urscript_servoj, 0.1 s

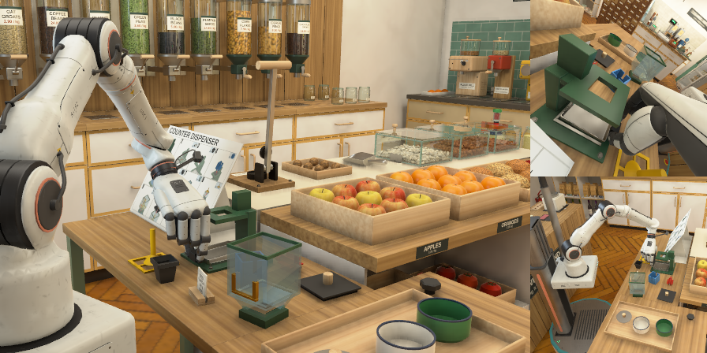R joints -29 48 80 -57 97 121, 607 168 33, 5 -4 -100, -32 -95 2, 11, tips 22 44 177, 22 89 178, 9 64 89, -15 61 79, -31 60 72. Torso joints 469. Base. Camera -333 -707 515, 79 57 -23, 58 -81 1
servoj([-0.5078, 0.8443, 1.3992, -0.9883, 1.6941, 2.1108])
rq_move(234)
set_thumb([0.022, 0.044, 0.177])
set_index([0.022, 0.089, 0.178])
set_middle([0.009, 0.064, 0.089])
set_ring([-0.015, 0.061, 0.079])
set_little([-0.031, 0.060, 0.072])
set_torso([0.469])
set_base([0.000, 0.000, 0.0000])

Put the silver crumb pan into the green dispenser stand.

servoj([-0.5084, 0.8454, 1.3974, -0.9897, 1.6969, 2.1103])
rq_move(237)
set_thumb([0.021, 0.043, 0.177])
set_ring([-0.015, 0.062, 0.079])
set_little([-0.030, 0.059, 0.073])
